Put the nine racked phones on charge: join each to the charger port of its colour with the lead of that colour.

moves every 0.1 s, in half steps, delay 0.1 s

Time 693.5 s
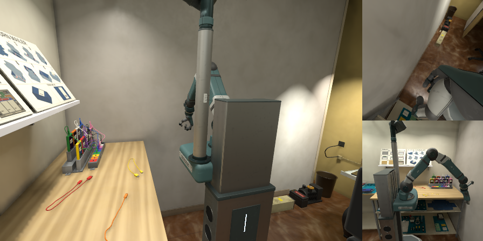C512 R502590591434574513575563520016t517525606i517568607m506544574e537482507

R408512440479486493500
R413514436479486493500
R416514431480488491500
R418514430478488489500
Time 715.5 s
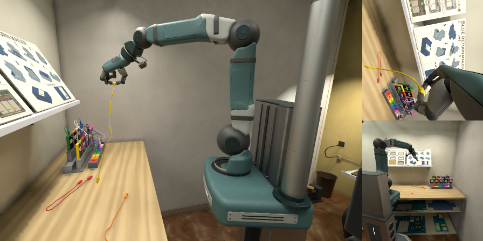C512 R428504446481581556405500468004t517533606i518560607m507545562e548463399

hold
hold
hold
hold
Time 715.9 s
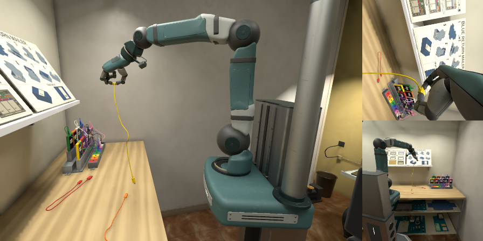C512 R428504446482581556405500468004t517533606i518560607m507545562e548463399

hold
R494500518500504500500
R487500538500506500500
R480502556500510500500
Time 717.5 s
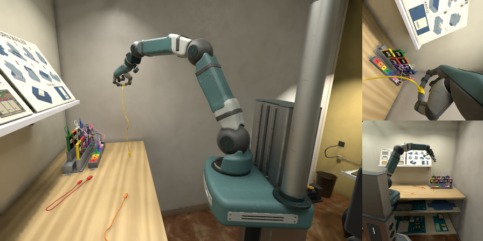C512 R421506510502581558400500503003t516533607i523559608m507545562e517472424

R521502608500516500500
R521502599502514499500t503513493
R523502588503512501500
R522502575503510501500
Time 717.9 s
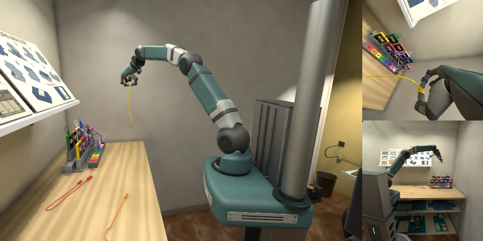C512 R425507532509581558401500514003t516534607i523559608m507545562e510482438

R521502563502508499500
R515502548500506500500
R513500536500506500500
R508500519t503509496i497491494
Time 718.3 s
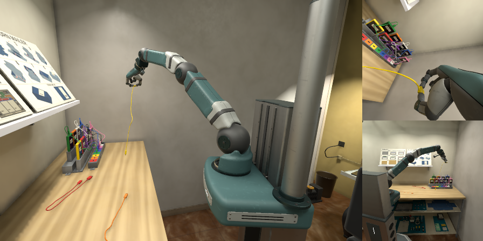C512 R429507545512581557402500521003t517534607i523559608m507545562e505492449

Rt503505498i496494496
hold
hold
Rt500506497i501495497
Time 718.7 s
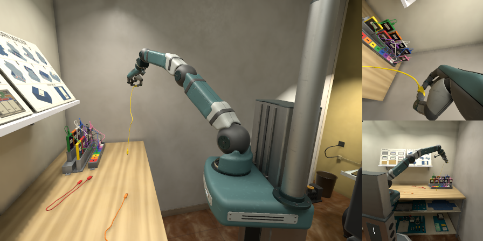C512 R429507546512581557402500521004t519533607i518559607m507545562e505493449

hold
R500498500
hold
hold
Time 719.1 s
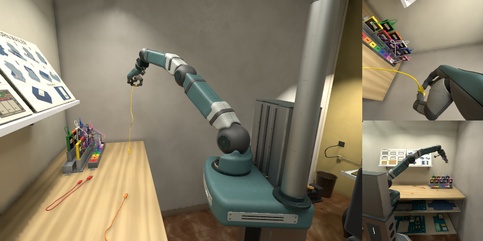C512 R429507546512581557402500521004t519533607i518560607m507545562e505493449

hold
hold
hold
hold
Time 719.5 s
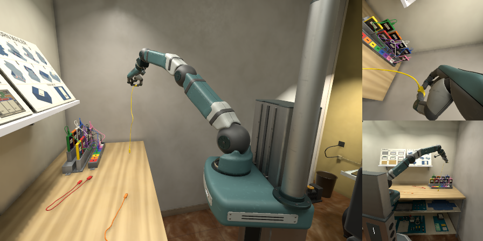C512 R429507546512581557402500521004t519533607i518560607m507545562e505493449

hold
hold
hold
hold
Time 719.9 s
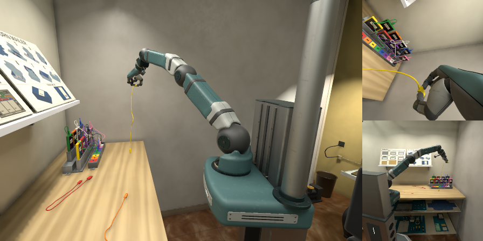C512 R429507546512581557402500521004t519533607i518560607m507545562e505493449

hold
hold
hold
hold
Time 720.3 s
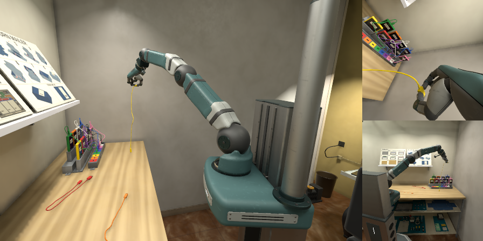C512 R429507546512581557402500521004t519533607i518560607m507545562e505493449

hold
hold
hold
hold
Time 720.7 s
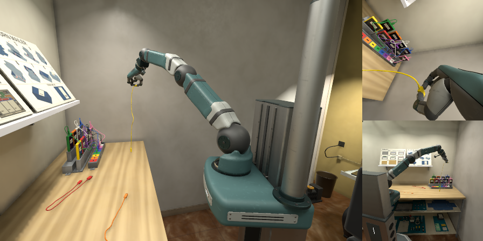C512 R429507546512581557402500521004t519533607i518560607m507545562e505493449

hold
hold
Rt499506498i501494497
hold
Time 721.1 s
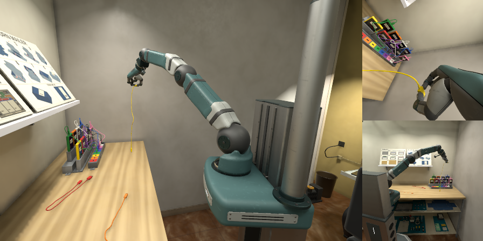C512 R429507546512581557402500521004t519533607i518560607m507545562e505493449

hold
hold
hold
hold
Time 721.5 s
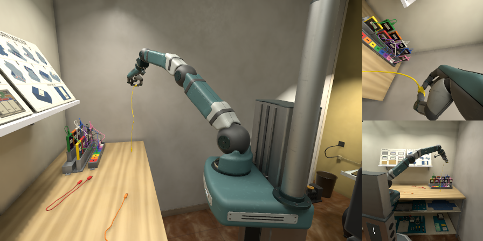C512 R429507546512581557402500521004t518533607i518560607m507545562e505493449

hold
hold
hold
hold
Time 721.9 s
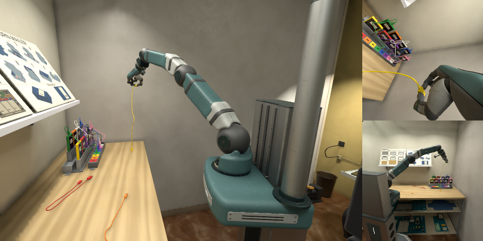C512 R429507546512581557402500521004t518533607i518560607m507545562e505493449

hold
hold
hold
hold
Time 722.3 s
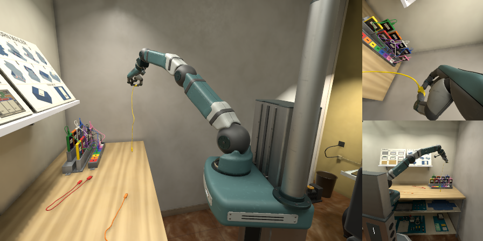C512 R429507546512581557402500521004t518533607i518560607m507545562e505493449

hold
hold
hold
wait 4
B493500500
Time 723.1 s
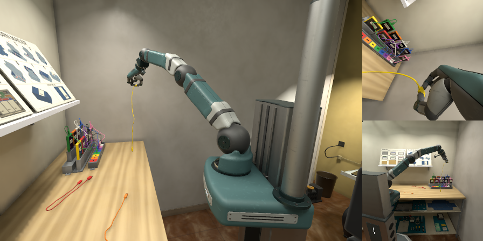C512 R429507546512581557402500521004t518533607i518560607m507545562e505493449

B479500500
B466500500
B463500500
B472500500
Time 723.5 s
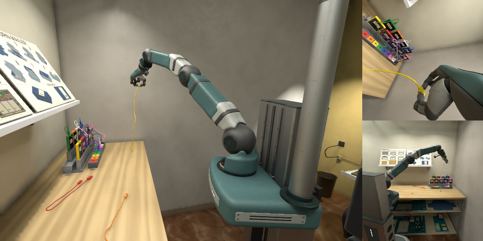C512 R437507546513581557402500521004t518533607i518560607m507545562e513493449

hold
B499500494
B502500484
B500500472
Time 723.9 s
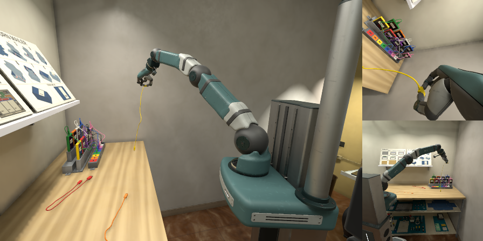C512 R445507547513581557402500522004t518533607i518560607m507545562e521493450

R508498503 B500500462
B500500453
B500500445
R500500500 B500500437
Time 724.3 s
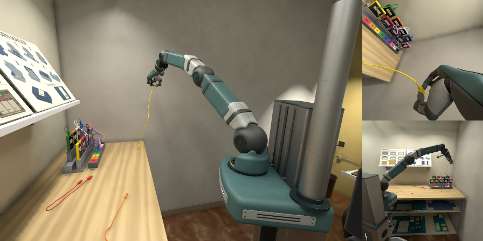C512 R465507562520581555406500534004t518533607i518560607m507545562e529493457

B500500430
R503500501 B500500426
B500500423
B500500420
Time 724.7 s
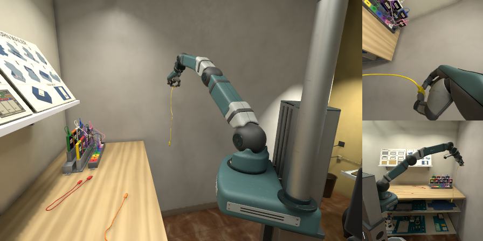C512 R502507582531581550415500553004t518533607i518560607m507545562e543493466

B500500420
B500500422
Rt499506497 B500500424
B500500428
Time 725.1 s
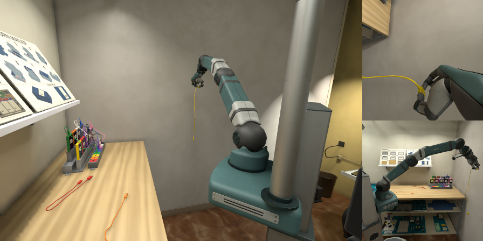C512 R548507594542581541430500571004t518533607i518560607m507545562e560493472

B500500433
B500500441
B500500449
R498498499 B500500458
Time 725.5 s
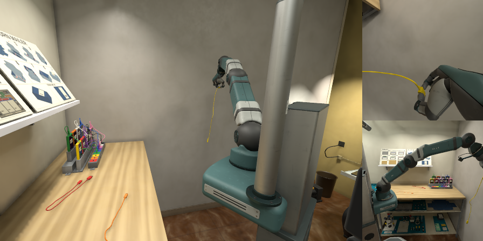C512 R582507596548581533444500583004t517533607i518560608m507545562e571493474

B500500467
R497500501 B500500478
B500500489
R498500499 B505500497
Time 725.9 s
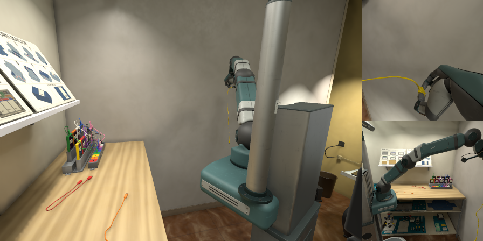C512 R602507595551581528452500588004t517533607i518560608m507545562e578493474

B518500501
B534500501
B544500501
B543500501
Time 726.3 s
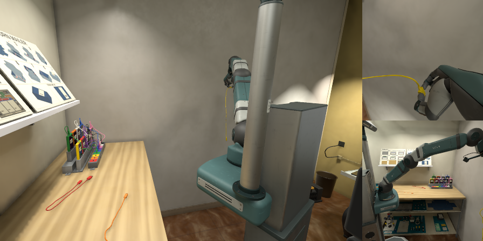C512 R597507602552581528453500588004t517533607i518560608m507545562e571493484

B533500501
R504496495 B517500500
hold
hold
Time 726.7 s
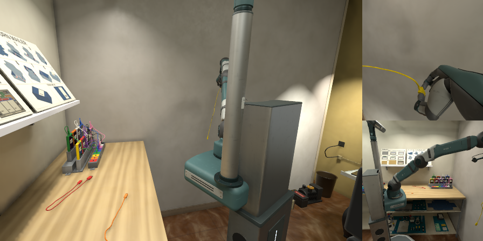C512 R589507612552581527453501588004t517533607i518560608m507545562e565493491

hold
hold
hold
hold
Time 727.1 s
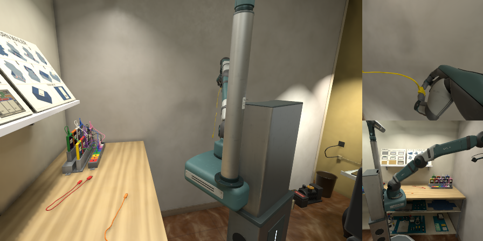C512 R590507612552581528453500588004t517533607i518560608m507545562e565493491

hold
E502500
E517500
E544500
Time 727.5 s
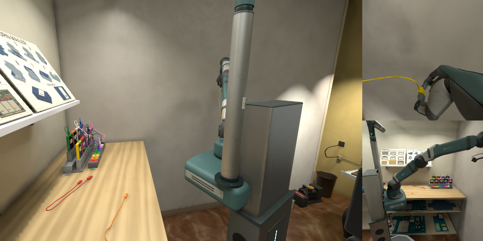C512 R590507612552581528453500588004t516533607i518560608m507545562e565493491

E579500
E610500
E630500
E636500
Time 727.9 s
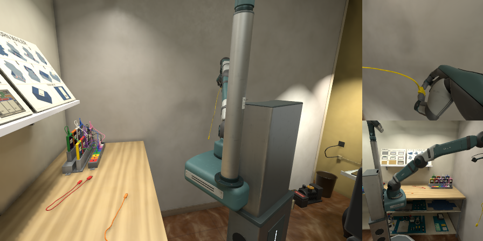C512 R590507612552581528453500588004t516533607i518560608m507545562e565493491

E627500
E605500
E571500
hold
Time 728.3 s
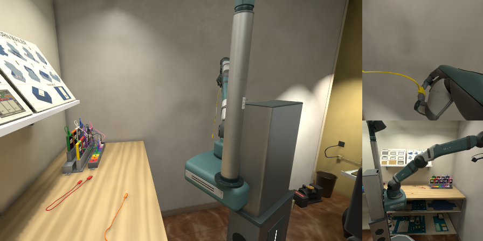C512 R590507612552581528453500588004t516533607i518560608m507545562e565493491

hold
hold
hold
hold
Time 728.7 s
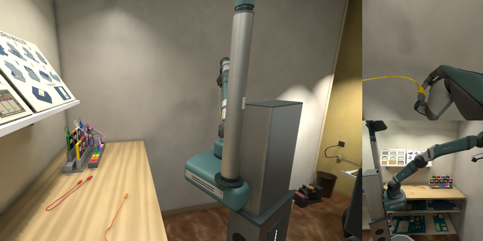C512 R590507612552581528453500588004t516533607i518560608m507545562e565493491

hold
Rt502506497
hold
R485500500500498500500
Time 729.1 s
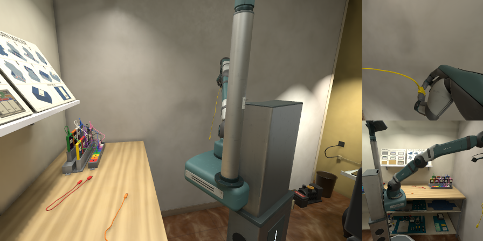C512 R590507612552581528453500588004t517533607i518560608m507545562e565493491

R465500502500494500500
R447500504500492500500
R434500503500490500500
R419500502500488500500
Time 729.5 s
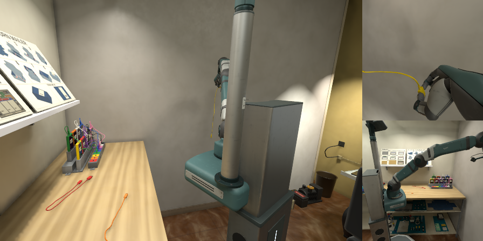C512 R583507612551581529449500586004t518533607i518560607m507545562e563492490

R406498499500486500500
R397500498500484500500
R394502495500484500500
R391500491500484500500
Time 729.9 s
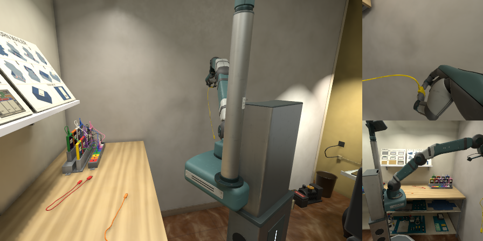C512 R564507612548581534441500581004t518533607i518560607m507545562e557489488

R392498487500484500500
R390500483500484500500
R391500479500484500500
R392500476500484500500
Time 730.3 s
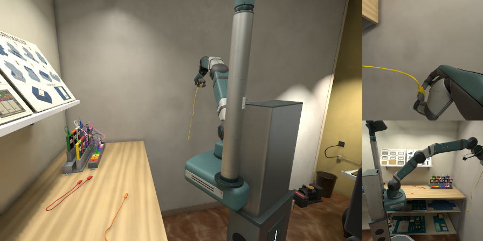C512 R539507610542581541430500572004t518533606i518560607m507545562e547485484

R392498474500482500500
R393500470500482500500
R393500466501484502500
R397498463501484502500
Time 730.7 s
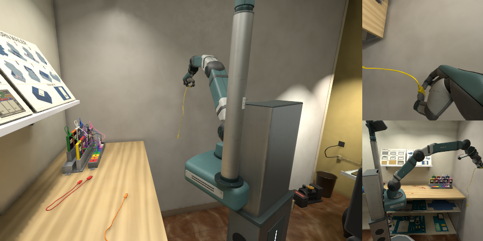C512 R519507605538581546422501563004t518533606i518560607m507545562e542483481

R398500460498482501500
R397502458498482501500
R398500454500482500500
R401498449500482500500
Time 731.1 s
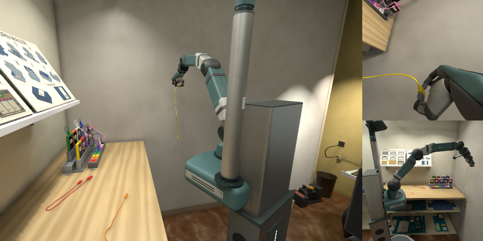C512 R497507597531581550415500553004t518533606i518560607m507545562e536481477

R404500446500482500500
R405500443501482502500
R406500439499482502500
R407500436498482501500t500506498
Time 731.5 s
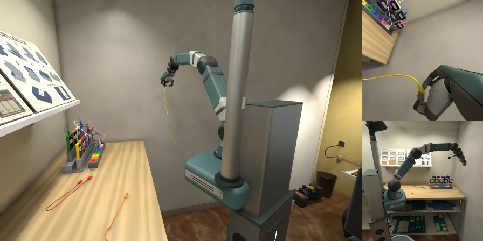C512 R476507586524581554409500541004t518533606i518560607m507545562e532479471

R409500436500482500500
R414500432500482500500
R415500428500482500500t500506497
R417500425498482501500
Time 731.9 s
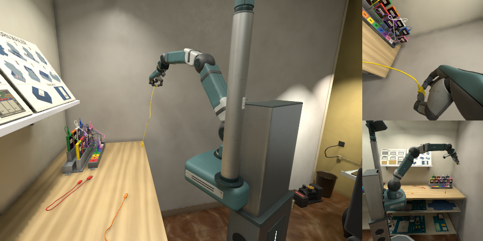C512 R455507570516581557404500527004t517533607i518560607m507545562e526477464

R421500426498484501500
R430500427501484502500
R439500431501484502500
R448500440500486500500
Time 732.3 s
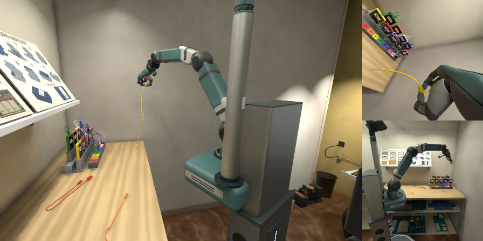C512 R441507557510581558401500516004t517533607i518560607m507545562e524476460

R456500451498490501500
R467500460498492501500
R476498468500494500500
R485498479500496500500
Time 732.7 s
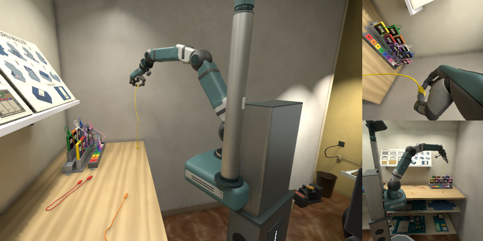C512 R431507546505581559400500508004t517533607i518560607m507545562e522475457

hold
hold
hold
hold
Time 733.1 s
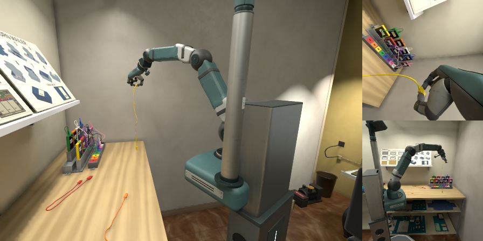C512 R430507544504581559400500506004t517533607i518560607m507545562e522475456

hold
hold
R500500500
hold
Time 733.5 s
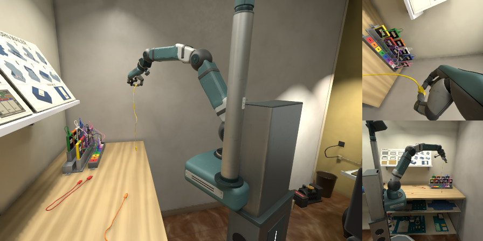C512 R429507544504581559400500506004t517533607i518560607m507545562e522475456

hold
hold
hold
hold
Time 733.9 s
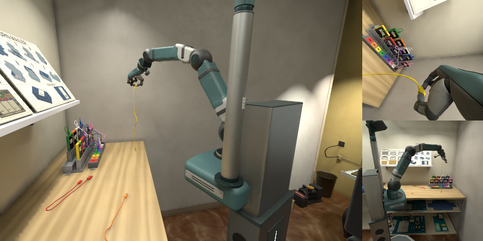C512 R429507544504581559400500506004t517533607i518560607m507545562e522475456

hold
hold
hold
hold
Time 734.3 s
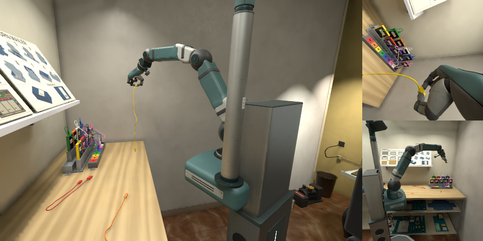C512 R429507544504581559400500506004t517533607i518560607m507545562e522475456

hold
hold
hold
hold
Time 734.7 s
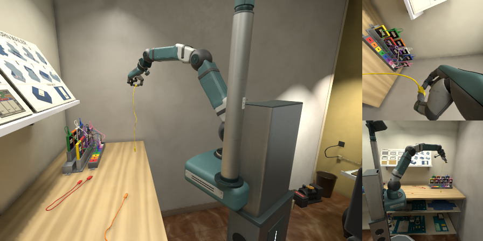C512 R429507544504581559400500506004t517533607i518560607m507545562e522475456

R499520498494504500500
R499542496488508502500
R493558490486508502500
R483560478488504502500
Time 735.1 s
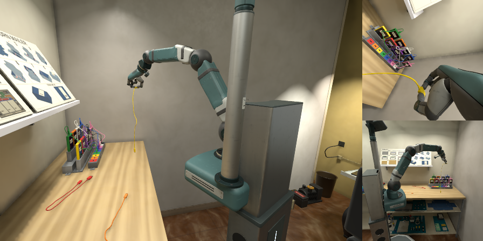C512 R429512543505583555400500509004t517533606i518560607m507545562e522475456

R469558461492498500500
R459556448496492501500
R452558437499490502500
R449564434495492506500
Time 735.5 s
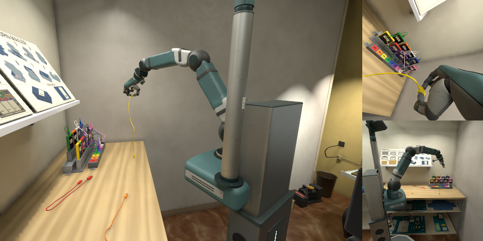C512 R423525536504587550400500509004t517533606i518560607m507545562e519476455

R449572436492498509500
R453578441490504514500i501493496
R456582446484510517500
R460584450481514520500t501508497i502492496
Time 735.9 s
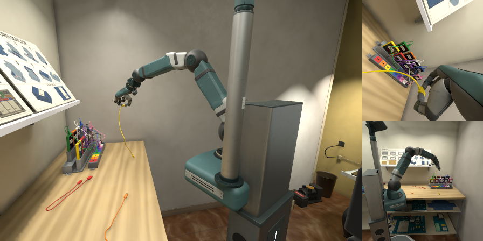C512 R412542521497590544401492508004t517533607i518560607m507545562e515477452

R459588454477520526500t501509496i502491495
R463590461473524529500t501511495i502490494
R470582471473526529500t501512494i502489493
R478572482473526527500t501513494i502488493
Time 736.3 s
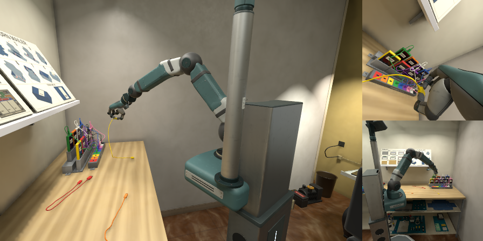C512 R403561512485595529406477526004t517533607i519560607m507545562e509481453

R484558490475522522500
R490544495481518518500
R493530498486514515500t501509496i501491495
R496524499489510512500t501506498i501494497
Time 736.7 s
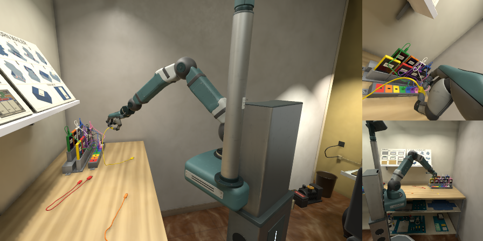C512 R400572510474595517415469543004t517533607i519560607m507545562e505485455

R494526500487512512500
R490532501484514515500t501506497
R487542504479518521500
R483548507473524527500
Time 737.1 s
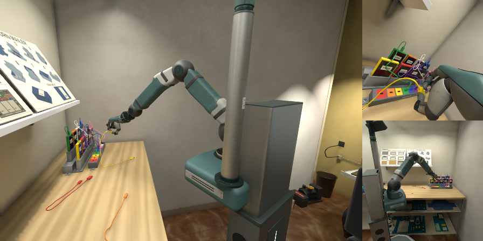C512 R397579509464593509425466556004t517533607i519560608m507545562e501489457

R478552511468526531500i501493496
R474554512466526533500
R471552515464526534500t501508497i501492496
R470550518464526534500t501509496i502491495
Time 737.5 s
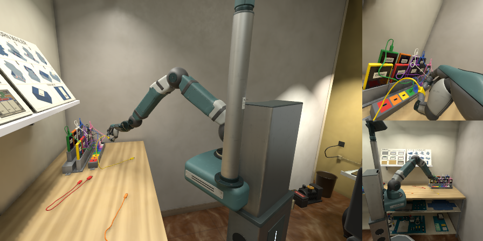C512 R391590511445583496446467577004t517533607i518560607m507545562e494499461

R466546519462524534500t501511495i502490494
R464546519463524536500t501512494i502489493
R467544521465522536500t501513494i502488493
R467542521466518533500
